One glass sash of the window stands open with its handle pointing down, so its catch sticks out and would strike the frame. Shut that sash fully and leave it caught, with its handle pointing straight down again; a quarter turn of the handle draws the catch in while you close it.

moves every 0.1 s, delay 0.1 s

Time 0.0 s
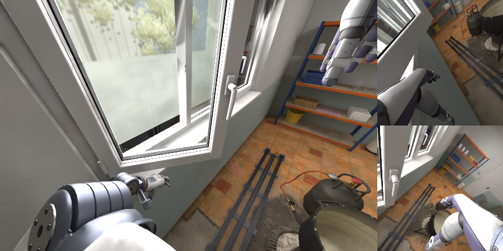C535 R560511307500600500567500574096t515488623i521606624m504606625r487607622l472604602e587488221 L463656327500600500433500426096t515512623i521394624m504394625r487393622l472396602e407616239

hold
B499500496
B498500484
B497500468
B495500452
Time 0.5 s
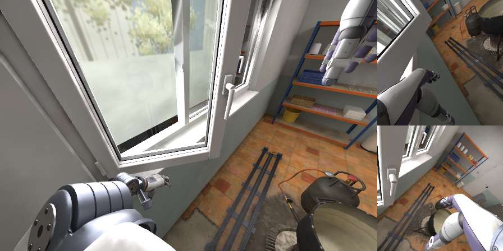C535 R560512307500600500567500574096t515488623i521606624m504606625r487607622l472604602e587488220 L463656327500600500433500426096t515512623i521394624m504394625r487393622l472396602e408616238

B493500439
B492500430
B491499425
B491498425
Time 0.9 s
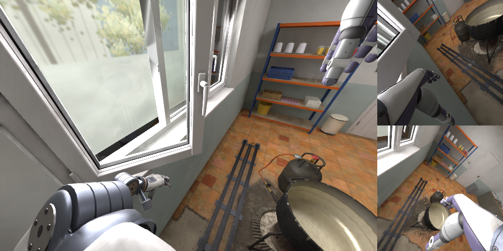C535 R560511307500600500567500574096t515488623i521606624m504606625r487607622l472604602e587488221 L463656327500600500433500426096t515512623i521394624m504394625r487393622l472396602e407617239

B492498429
B493498437
B495498448
B496499463
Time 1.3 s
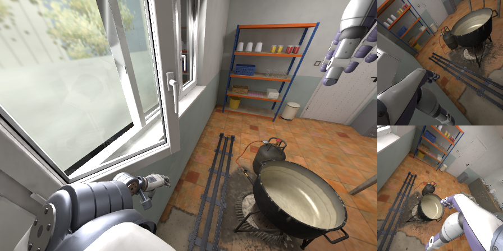C535 R560511307500600500567500574096t515488623i521606624m504606625r487607622l472604602e587489221 L463656327500600500433500426096t515512623i521394624m504394625r487393622l472396602e407617239

B498500479
hold
hold
hold
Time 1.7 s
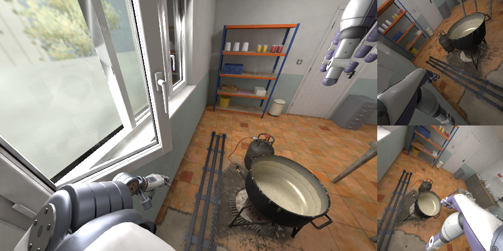C535 R560511307500600500567500574096t515488623i521606624m504606625r487607622l472604602e587488221 L463656327500600500433500426096t515512623i521394624m504394625r487393622l472396602e408617239

hold
hold
hold
hold
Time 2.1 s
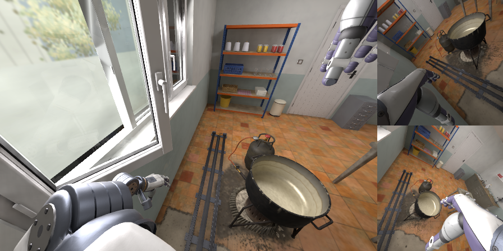C535 R560511307500600500567500574096t515488623i521606624m504606625r487607622l472604602e587488221 L463656327500600500433500426096t515512623i521394624m504394625r487393622l472396602e407617239

hold
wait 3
Lt505497501i500497499m500499500
Lt534476501i501487494m500492499r500497499
Lt557446489i503478488m500478495r499488496l498496497
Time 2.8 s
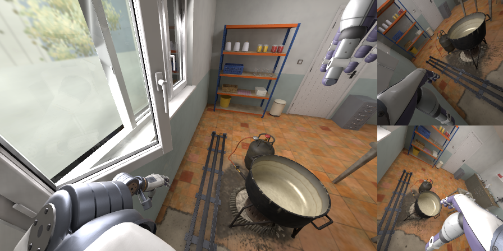C535 R560511307500600500567500574096t515488623i521606624m504606625r487607622l472604602e587488221 L463656327500600500433500426096t518510624i521393624m504393625r487393622l472396602e407617239

Lt553420469i505468477m500465486r497476488l494493495
Lt515412454i504475479m500468484r496473484l491487489
Lt485434461i503485486m500480486r497481487l490484486
Lm500490491r498488490l494489489
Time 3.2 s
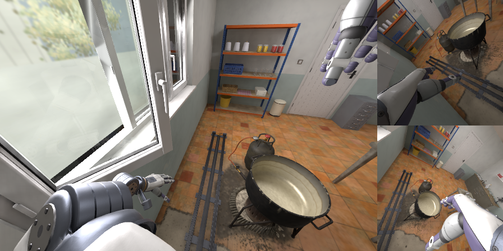C535 R560511307500600500567500574096t515488623i521606624m504606625r487607622l472604602e587488221 L463656327500600500433500426046t577420588i526361603m504356611r484366608l466388597e407616239

Lt490489493i501500500
Lt496498500i499516510m501508505r500501500l499499498
Lt502502502i497540512m501533515r501520511l501507504
Lt502503503i497550504m501554510r503543512l504526509
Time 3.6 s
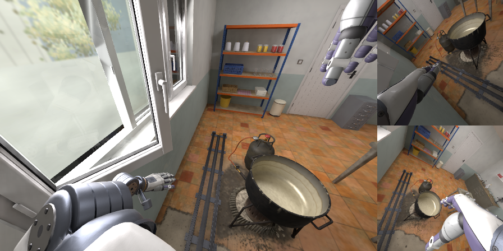C535 R560511307500600500567500574096t515488623i521606624m504606625r487607622l472604602e587488221 L463656327500600500433500426021t560399576i526370609m504356610r483361603l462383592e407616239

Lt503503502i498539495m500547500r503550502l506542503
Lt502503501m500530494r502540493l505539494
Lt503502500i500506497r501521492
Lt502503501i500503497m500507497
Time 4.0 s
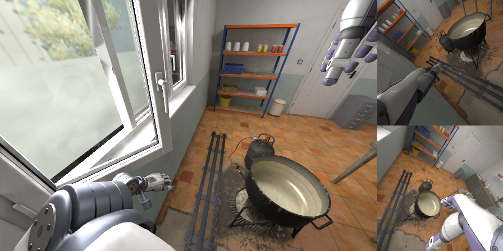C535 R560511307500600500567500574096t515488623i521606624m504606625r487607622l472604602e587488221 L463656327500600500433500426000t562402578i523417608m505411614r486417608l468427594e407616239

hold
L502502503500498500500
L505505507499495501500m500501499e506509508
L510508514498490502500e506513518
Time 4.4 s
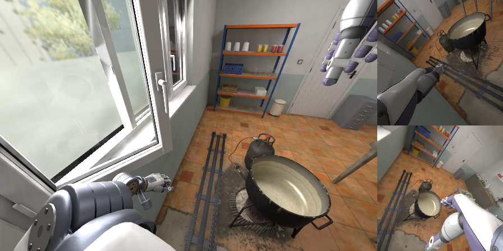C535 R560511307500600500567500574096t515488623i521606624m504606625r487607622l472604602e587489221 L464656327500600500434500425000t564405579i523419605m505416611r487422606l468431591e409618240

L514511521497486502500e514521524
L519511527498481503500e525528528
L524509532500476503500e535533531
L527503532502473504500e539531532
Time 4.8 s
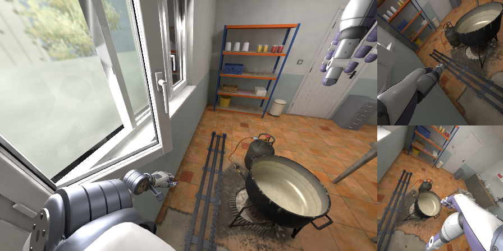C535 R560511307500600500567500574096t515488623i521606624m504606625r487607622l472604602e587488221 L469661335497600496451495413000t564405580i523419605m505416611r487422606l468431591e417628250

L529497530505472503500e537526533
L527490524508473503500e531519530
L524484519511473502500e524513528
L520479514513474501500e520510525
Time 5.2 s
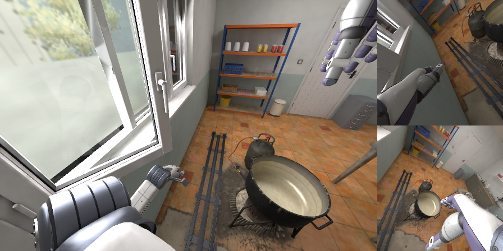C535 R560511307500600500567500574096t515488623i521606624m504606625r487607622l472604602e586488221 L480659346494600502486501401000t564405580i523419605m505416611r487422606l468431591e429636262

L516476510515475500500e518507520
L513474506516477499500e517506515
L510471504518478499500e516505513
L507469502519479498500e519506506
